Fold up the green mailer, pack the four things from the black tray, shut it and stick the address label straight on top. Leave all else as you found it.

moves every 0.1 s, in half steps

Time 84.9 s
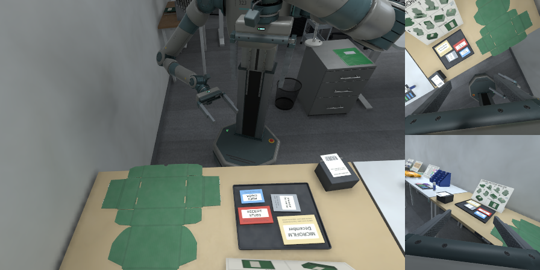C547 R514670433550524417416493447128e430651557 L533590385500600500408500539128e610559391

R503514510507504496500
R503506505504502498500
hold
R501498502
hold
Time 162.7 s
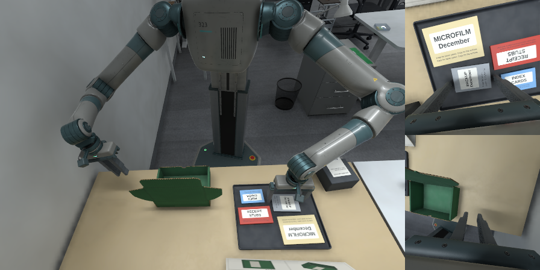C547 R400678366520598499402520504028e371627449 L569717346500600500400500505126e638616383

hold
hold
hold
L501498502500500500460
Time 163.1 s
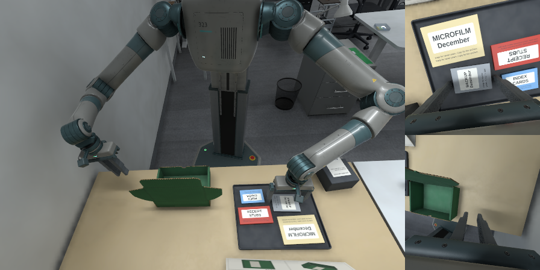C547 R400678366520598499402520504028e371627449 L569718346500600500400500505125e638617383

L501498502500500500460
L501498502500500500460
L498498501500500500490
L498498501500500500490
L498498501500500500490
L501498502
L501498502
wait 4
L501468502
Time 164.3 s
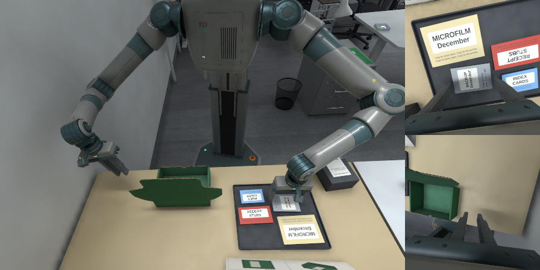C547 R400678366520598499402520504028e371628449 L569718346500600500400500505109e638617383

L496436504e509468491
L474406515
L445394532
L412406551
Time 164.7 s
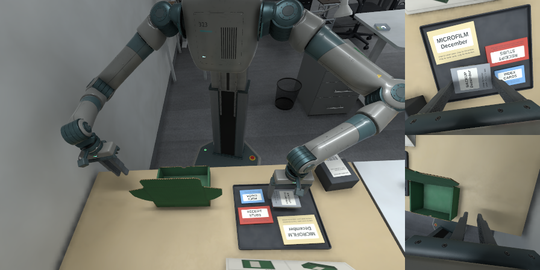C547 R400678366520598499402520504028e371627449 L566707347500600500400500505109e639612382

R499498503 L386426562
L370444570500498500500
L364450573e402534444
L363452576e392532442
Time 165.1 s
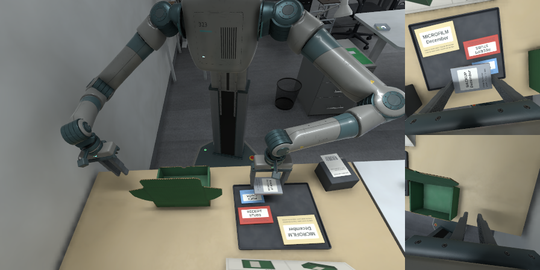C547 R400678366520598499402520504028e371627449 L547696357500600500400500504109e629615375

L362454577
L359460567
L353466554500498500500
L347476535
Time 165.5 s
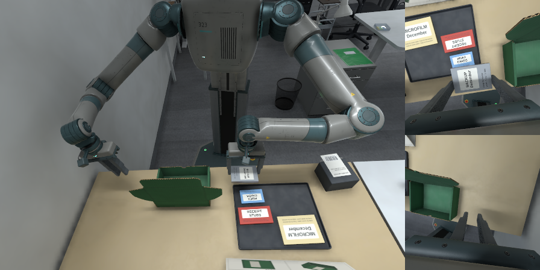C547 R400678366520598499402520504028e371627449 L524690368500600500400500504109e609621366

L342484515e337522461
L340492502501500502500e336514468
L339496496e337510479
L338496494e338508490
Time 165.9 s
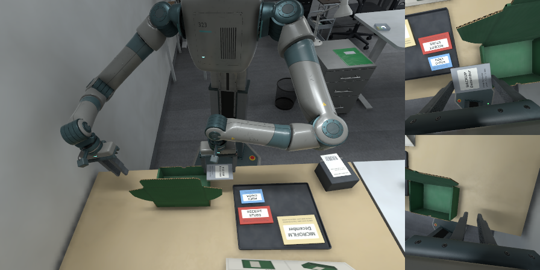C547 R400678366520598499402520504028e371628449 L498688370501600501400501503109e582624360

L338496494499498503500e340502498
L340498494e342498506
L344508493e348496514
L371542493
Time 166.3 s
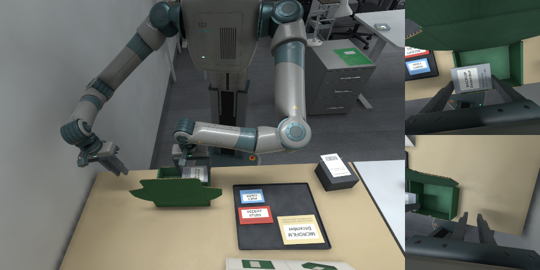C547 R399678366520598499402521504028e371628449 L472689368501600501400501502109e556624361

L405582494
L448616495
L478628496
L496612496
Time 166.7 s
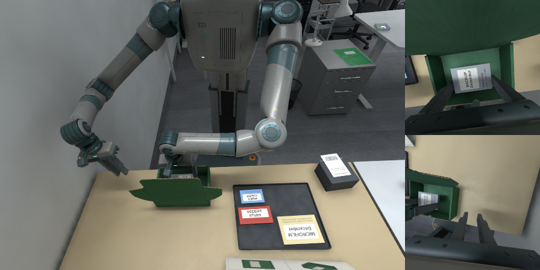C547 R399678366521598499402521504028e371628449 L459704368501600501400501502109e544630367

L503588496
L504564498e494522519
L504548500
L504530500
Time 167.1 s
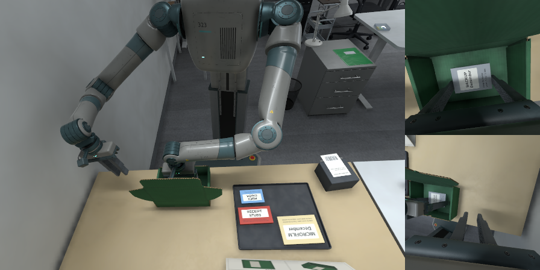C547 R400678366521598499402521504028e371627449 L459717367500600500400500502109e543635371

hold
hold
hold
L503500501500500500514
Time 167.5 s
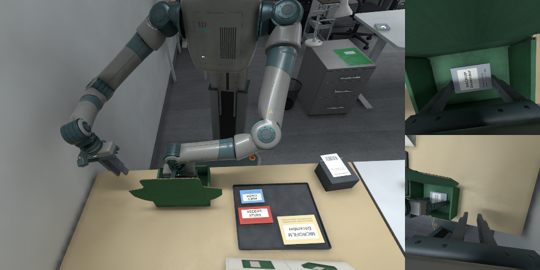C547 R400678366521598499402521504028e371627449 L459718367500600500400500502109e543636371

L504494503500500500511
L502468504
L503432505
L505390506
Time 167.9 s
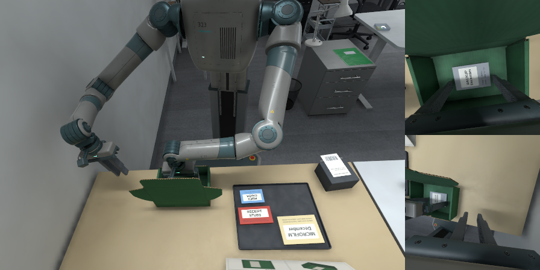C547 R400678366521598499402521504028e371627449 L459713367500600500400500502120e544635370

L516364510500502500500e515444459
L551370512500512500500e545444452
L593392511500522500500
L634432513502532499500
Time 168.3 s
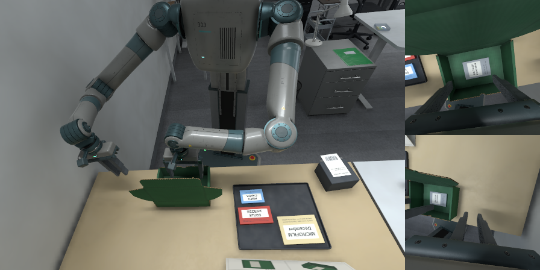C547 R399678366521598499402521504028e371628449 L468693369499600499400499509120e551627363

L657464513502538499500
L670486513501540497500
L673496514501542497500e659476491
L673498514501542497500
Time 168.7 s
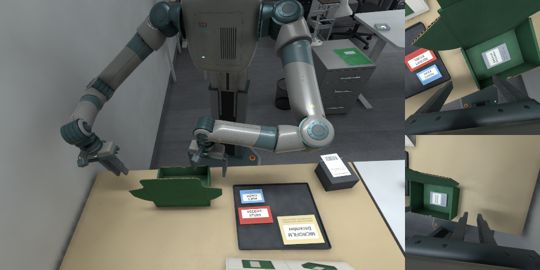C547 R400678366521598499402521504028e371628449 L494690370499600499405499531120e575624360

L673500509501544497500
L672502494502546499500
L669506475502550499500
L656512446502554499500
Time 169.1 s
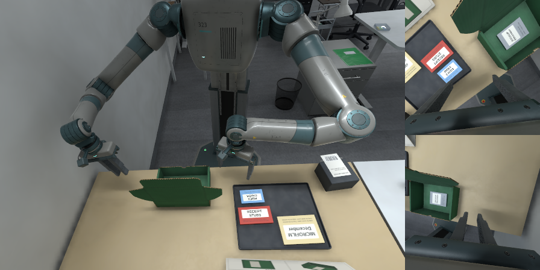C547 R400678366521598499402521504028e371627449 L521691368499600500416500555120e602618362

L643516419501558497500e626438528
L630518398501562497500
L623520389499562498500
L620518383500564500500
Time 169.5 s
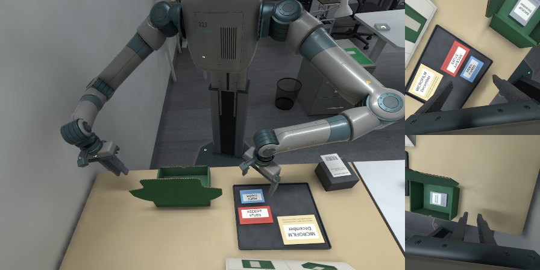C547 R400678366521598499402521504028e371627449 L541694352500600500439500580120e621609367

L620520383500564500500
L621518381498564501500
L619520381497562499500
L617518385497560499500
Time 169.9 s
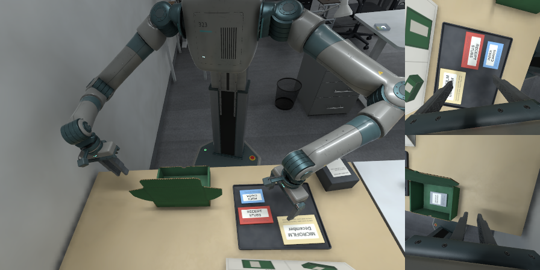C547 R400678366520598499402520504028e371627449 L560698333500600501471499596120e631603371

L609518391497558499500e513482504
L588512413498548501500e507486501
L565508438497534499500
L538504465497520499500
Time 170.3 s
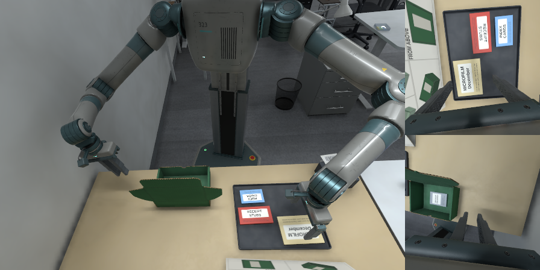C547 R400678366520598499402520504028e371627449 L574700319500600501495499600120e633601372

hold
hold
hold
hold
hold
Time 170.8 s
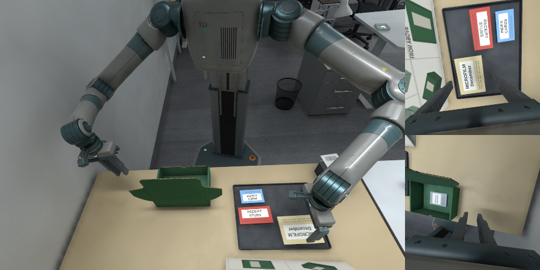C547 R400678366520598499402520504028e371627449 L576701318500600500498500600120e633600372

L503528501500500500460
L504556498500500500460
L506576499500500500460
L505574497500500500482
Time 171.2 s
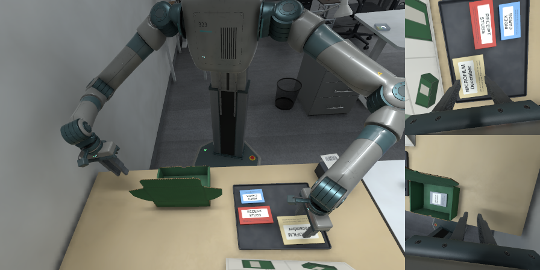C547 R400678366520598499402520504028e371627449 L576709317500600500498500600063e631604372

L504562500
L503546501
L501528502
hold
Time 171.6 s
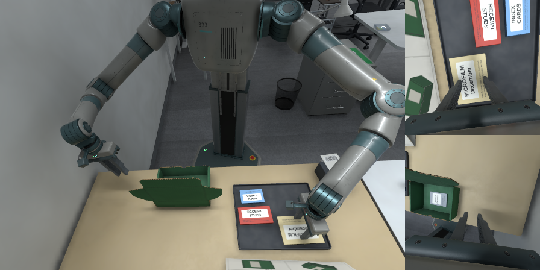C547 R400678366520598499402520504028e371627449 L577716317500600500498500600063e629609372

hold
hold
hold
L498504510
L500504518
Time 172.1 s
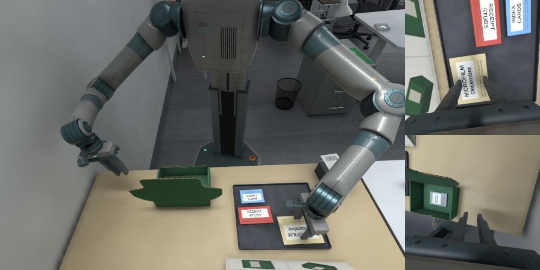C547 R400678366520598499402521504028e371627449 L577716317500600500498500600064e629609372

L499504525
L501500529
L500480522e513484504
L501456515e517474503
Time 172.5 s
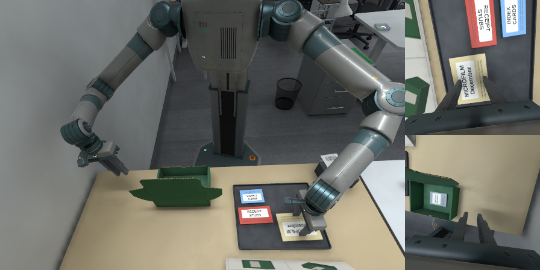C547 R400678366520598499402521504028e371627449 L576716321500600500498500600064e631608373

L501438506e515466499
L500436504
L502454504
L501472502
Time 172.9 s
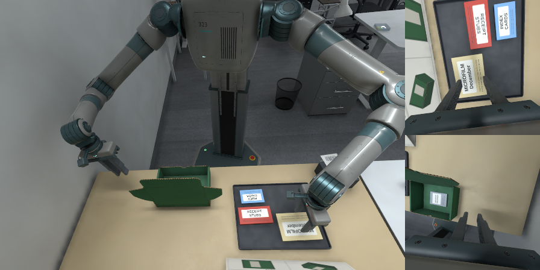C547 R400678366520598499402520504028e371627449 L576707321500600500498500600064e634603373

L501488502
hold
hold
L497514499500500500540
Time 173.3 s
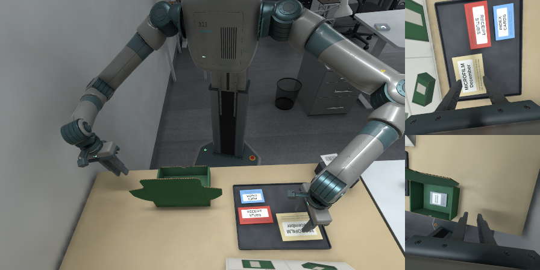C547 R400678366520598499402520504028e371627449 L577706321500600500498500600064e634602373

L498530496500500500540
L497540495500500500540
L499542494500500500512
L500536496
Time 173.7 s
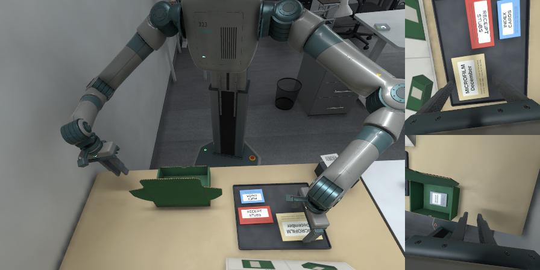C547 R400678366520598499402520504028e371627449 L576712320500600501498499600116e632605372

L500534500
L501530502
L501526502
L501518502
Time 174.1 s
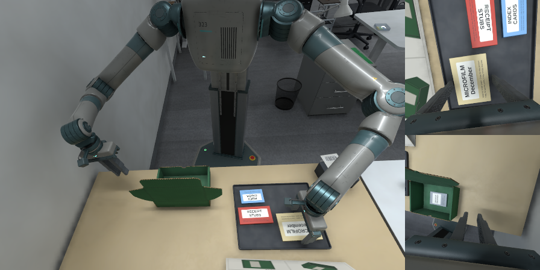C547 R400678366520598499402520504028e371627449 L576717320500600501498499600116e630608372

hold
hold
hold
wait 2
L499498503498500501460
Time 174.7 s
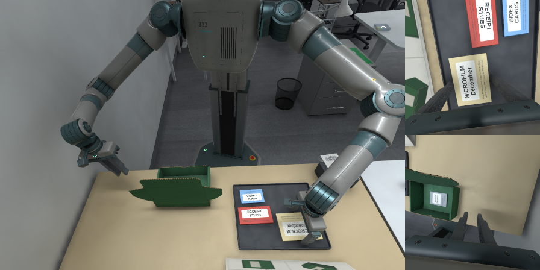C547 R400678366520598499402520504028e371627449 L576718320500600501498499600116e629609372

L499498503498500501460
L499498503500500500460
L501498502500500500490
L500498500500500500490
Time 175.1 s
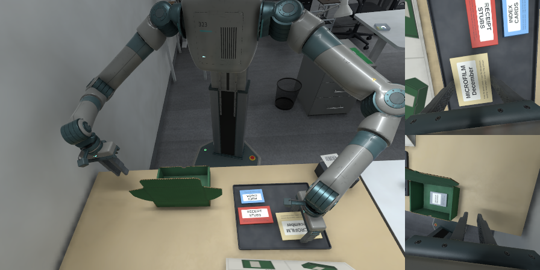C547 R400678366520598499402520504028e371627449 L576718320500600500498500600104e629609372

L500498500500500500490
hold
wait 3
L499466503
L496434506
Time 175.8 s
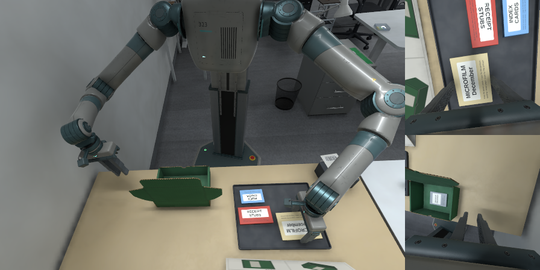C547 R400678366520598499402520504028e371627449 L576718320500600501498499600104e630609372

L476406523
L453400548500502500500e519456497
L422416575e504468491
L403438596e487484484
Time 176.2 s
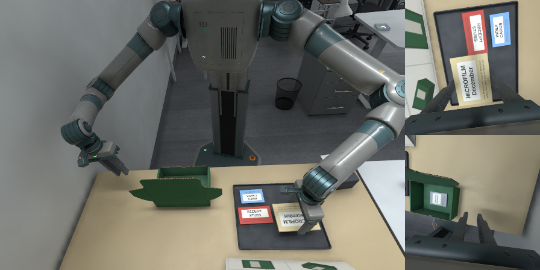C547 R400678366520598499402520504028e371627449 L570703325500600499499501600104e633602373

L389454608
L383462611502502499500
L382464613
L382464613
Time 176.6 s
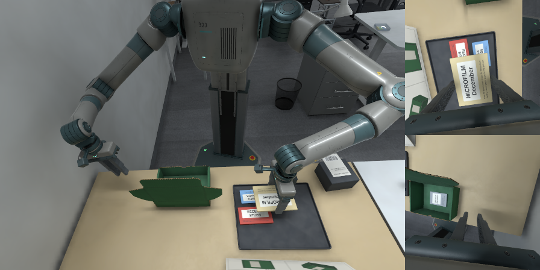C547 R400678366520598499402521504028e371628449 L552696342500600500500500600104e628603369

L383466615501502502500
L382466613e415522460
L378468609
L373468598500502500500
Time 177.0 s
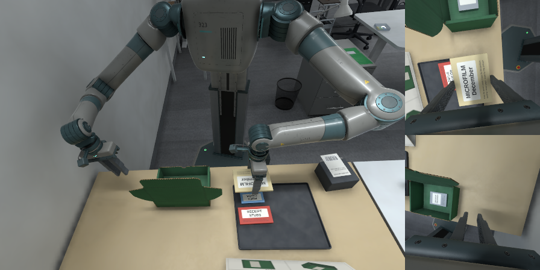C547 R400678366520598499402520504028e371628449 L532691360500600499500501600104e616607363

L362476572502502499500
L351484542
L342490515
L338494499501502502500
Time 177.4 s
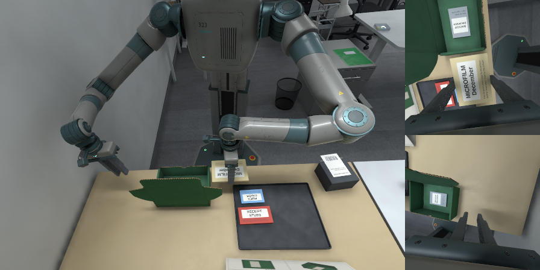C547 R400678366520598499402520504028e371628449 L509688369501600500501500600104e592611356

L336496491e337508484
L335496489e337502493
L337496488
L339502487496502502500
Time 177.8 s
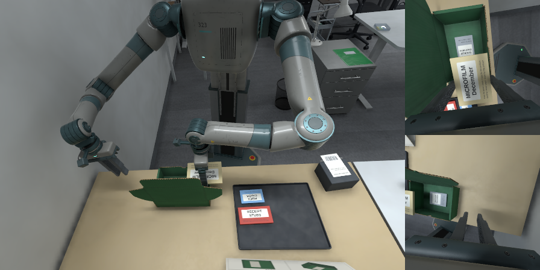C547 R400678366520598499402520504028e371627449 L482688367501600501502499600104e566612354

L355528488
L377558488
L419596491
L459616494499500503500
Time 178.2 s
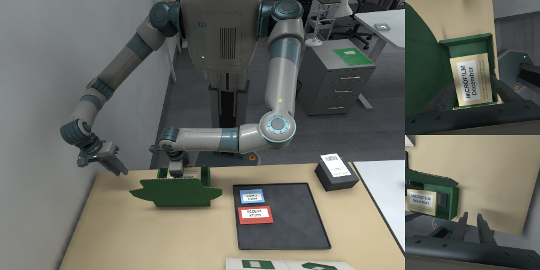C547 R399678366521598499402521504028e371627449 L461696365501600501503499600104e545616359

L488610495
L501588497
L505564497e493528517
L504548500
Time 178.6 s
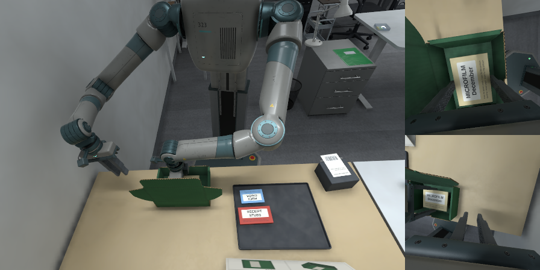C547 R400678366520598499402520504028e371627449 L459711364500600501502499600104e542624364

L502530499
hold
hold
hold
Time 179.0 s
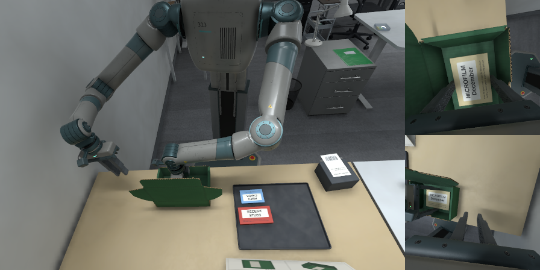C547 R400678366521598499402521504028e371627449 L459715364500600500503500600104e542626365

hold
L504500503500500500514
L504494503500500500511
L504468503
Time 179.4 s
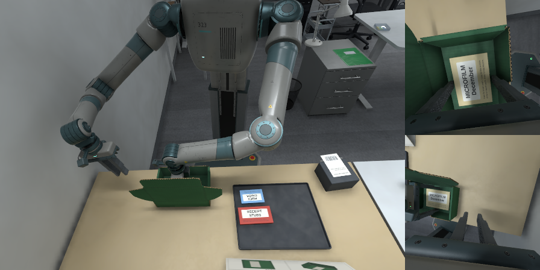C547 R400678366521598499402521504028e371628449 L459715364500600501503499600115e542626365

L504434504
L511396508
L523374511500498500500
L561384514500488500500e556446460
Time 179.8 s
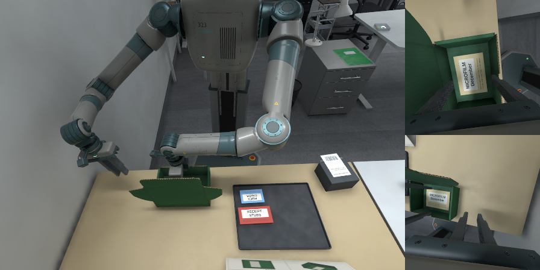C547 R400678366521598499402521504028e371627449 L461699365500600500502500600115e545620361

L602410516500474500500
L636446516500464500500
L655474518502460499500
L664490518502458499500
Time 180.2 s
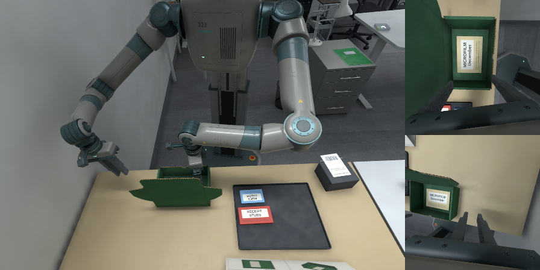C547 R400678366521598499402521504028e371627449 L481691368499600499483500599115e563616356

L666496517502458499500
L666498517501456497500
L665502515501456497500e655498523
L655508505502452499500e648494531
